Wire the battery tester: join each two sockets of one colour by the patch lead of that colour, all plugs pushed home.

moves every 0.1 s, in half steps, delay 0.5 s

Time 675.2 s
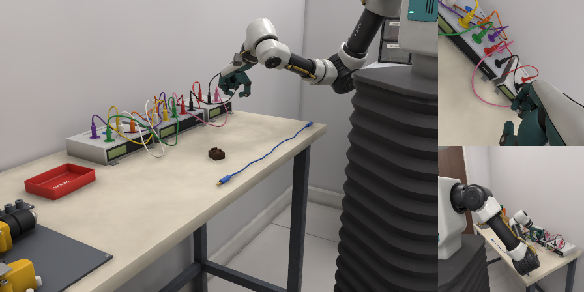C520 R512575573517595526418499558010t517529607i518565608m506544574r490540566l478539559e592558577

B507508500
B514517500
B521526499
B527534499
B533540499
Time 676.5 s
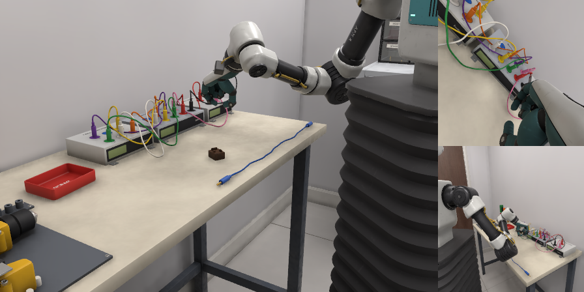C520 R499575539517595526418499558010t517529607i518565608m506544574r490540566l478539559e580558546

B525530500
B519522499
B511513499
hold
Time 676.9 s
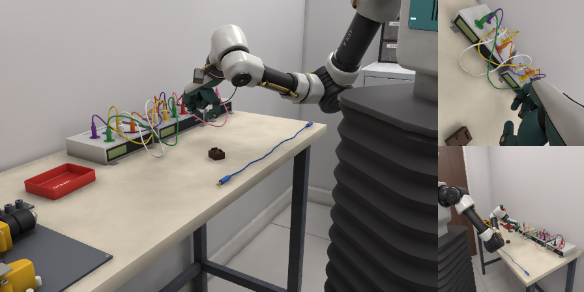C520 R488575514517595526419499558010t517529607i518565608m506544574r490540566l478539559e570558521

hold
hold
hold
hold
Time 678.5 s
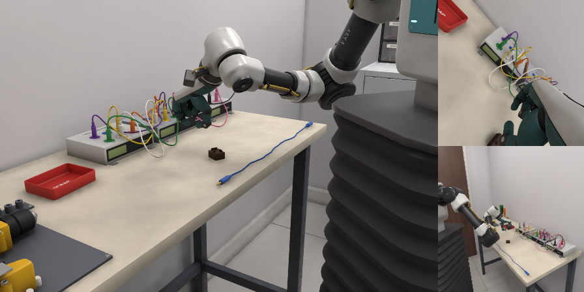C520 R484576497509598516418498558010t517529607i518565608m506544574r490540566l478539559e566553511

R541530440467498522500
R532526450467498522500
R526520465467498522500
R519514474468498520500
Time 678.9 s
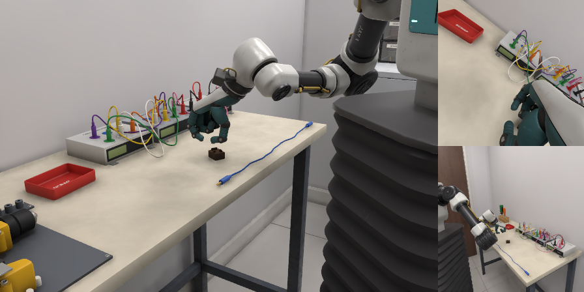C520 R493582484495600493417500556010t517529607i518565608m506544574r490540566l478539559e580548517

R511508482478498513500
hold
R498498493498498501500
hold
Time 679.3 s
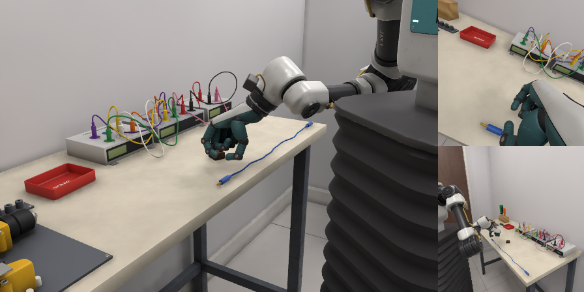C520 R500588472480594471417500555010t517529607i518565608m506544574r490540566l478539559e600550508

R499498498500500500500
hold
hold
R499512496
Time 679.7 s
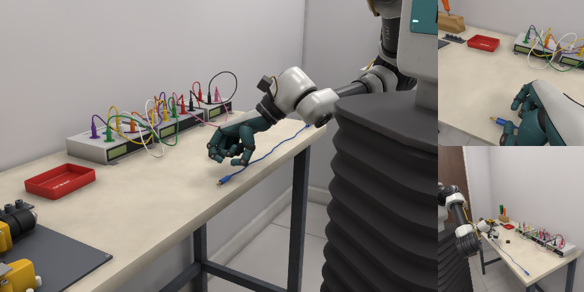C520 R502589469474588460416500555010t517529607i518565608m506544574r490540566l478539559e607544512

R499526496
R499534496
R499534496
R497528495
R499522498
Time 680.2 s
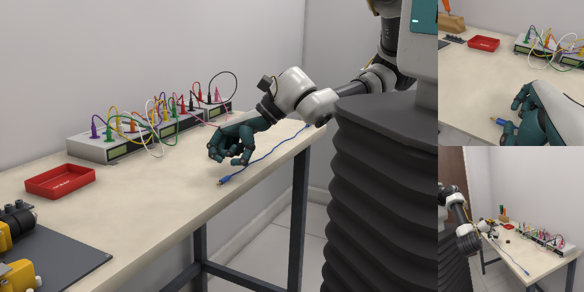C520 R502589469474587459416500554010t517529607i518565608m506544574r490540566l478539559e606543513

R499514498
R499510498
hold
hold
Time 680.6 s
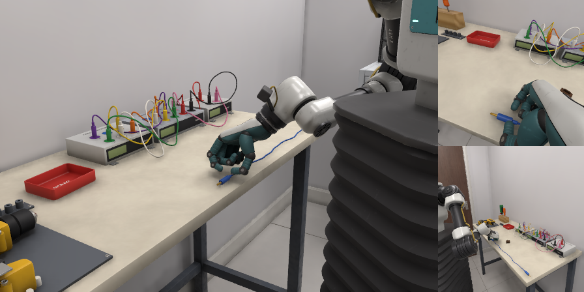C520 R502595469474587459416500554010t517529607i518565608m506544574r490540566l478539559e609547506

Rt500505500i500495500
R499498498
Ri501495500
Ri501495500
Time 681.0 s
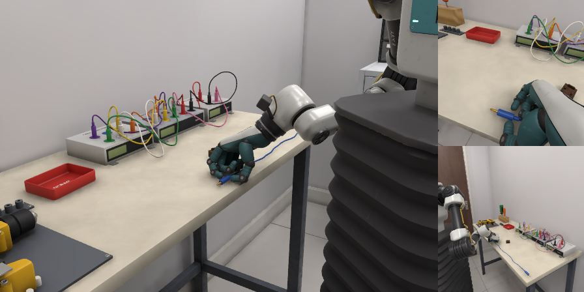C520 R502599469474587459416500554010t517529606i518565608m506544574r490540566l478539559e610549503

Ri501495500
Rt500499500i500499500
Rt500500499i500499499m500500499r500500499
Rt500502498i500497498m500500497r500500497l501500498
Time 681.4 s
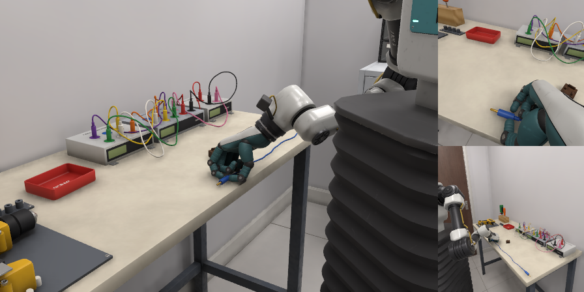C520 R502599469474587459416500554004t518533606i518561608m506544574r490540566l478539559e610549503

Ri500498498
Rt500502499i500498499m500500497r500500497l501500497
R499498498t500501500m500500497r500500497
R499492498t501503499i501496498m500500497l500501498
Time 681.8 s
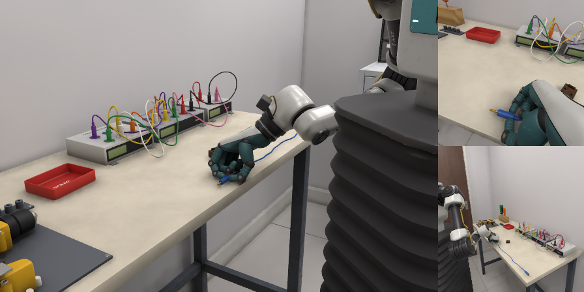C520 R502599469474587459416500555003t518533606i519558608m506544574r490540566l478539559e610549503

R499478498t500505498i501494497m500500497r499500497l500501498
R498460499509498498500m500500497l500500498
R494444498524496496500t500506498i501494498m500500497r500501497l500501498
R488432505535494495500t501506498m500500497l500501498
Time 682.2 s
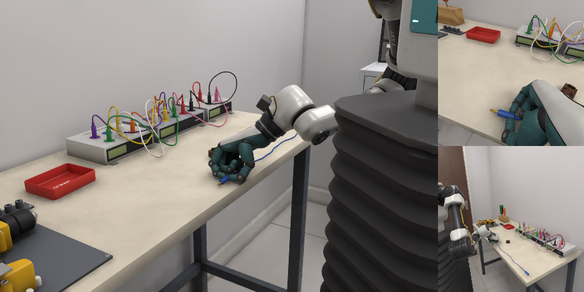C520 R502599469474587459416500555001t518534605i518557607m506544570r491540562l479539556e610549503

R480422513539494492500r500501498l500501498
R469424531540496490500m500501498r500501498
R458436551540498490500t501508496i501493496l500501499
R450452565540498490500t501509495i502491495r499501499
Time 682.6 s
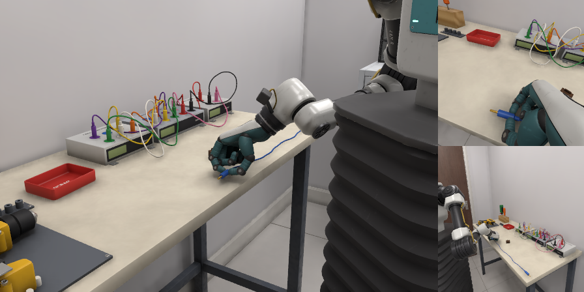C520 R502594470475589462416499554001t517535606i519556607m507544566r490540559l479540554e609548506

R447468575540498490500t501508496i502492496r499502499
R447476577540500488500t500506498i501494497
R448480577539502487500e398392574
R451482576537504487500t500506497i500493496e410400553
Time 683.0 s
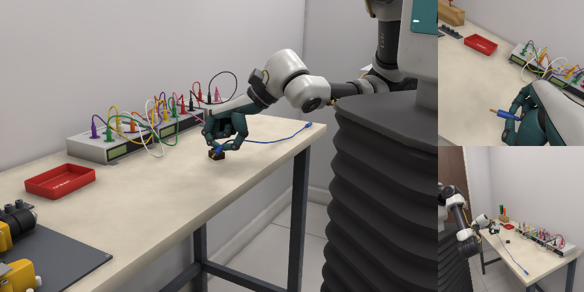C520 R498580475480597485414490550000t518535606i519556608m507545563r490541557l478541551e600552506

R458482572535504486500i501494496e416392544
R463482571533504486500e422402529
R464478575535506486500e429406518
R464474580535508484500e436416508
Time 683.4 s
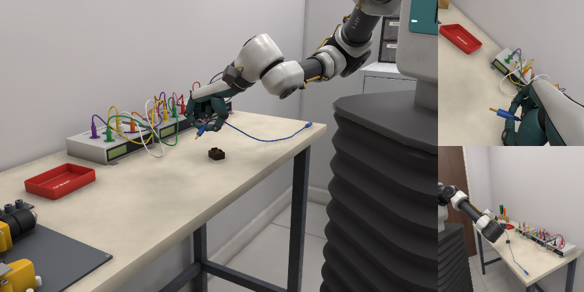C520 R488575491488599511412484546000t518535606i519556608m507545563r490543556l478542551e578536526

R468470582536510483500e442428501
R472464584534512480500e449436497
R477460585532516480500e460446494
R484454585530516479500t501507497i501492496e467456493
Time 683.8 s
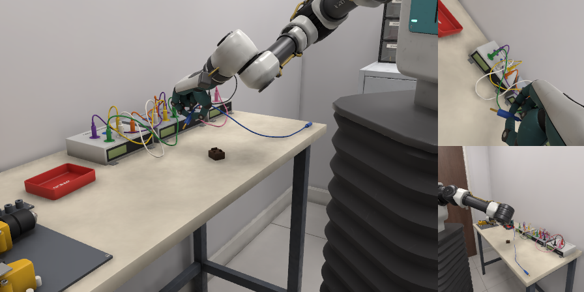C520 R480571507498594534412482544000t518535606i519556608m507545563r490543556l478542551e561516535

R495452581528518479500t501508496i502491495
R502448579527520478500t501510495i502490494
R510448571525522478500t501511494i502489493
R517450562523524477500t502512493i503488492
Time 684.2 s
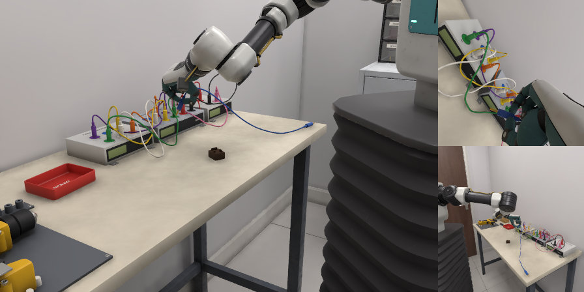C520 R475566525512583554413483546000t518535606i519556608m507545563r490543556l478542551e550501536

R522456551519526476500t502513493i503487492
R520464541515528475500t501513493
R517472529513530474500t501511495i503489493
R514478518510528478500t501512494i503488492
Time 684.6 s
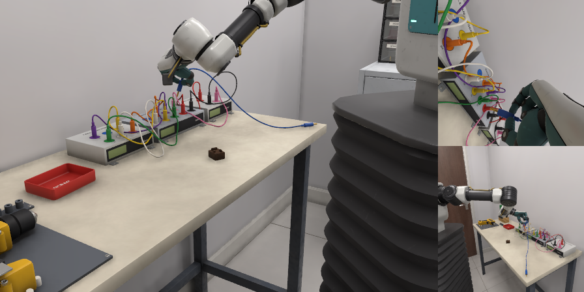C520 R474556542531569565417486554000t518535606i519556608m507545563r490543556l478542551e545493535

R509486506506518487500t501513493i503487491
R504492501502508494500
Rt501511495i503489493
R502496499t500506497i501492496m500500499
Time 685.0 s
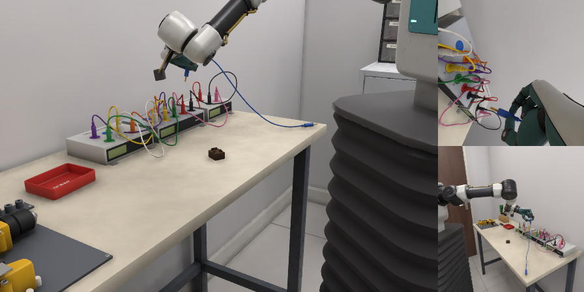C520 R479548552553554565426492567000t518536606i519556608m507545563r490543556l478542551e538484532

Rt500505498i501494497
Ri501494496
hold
hold
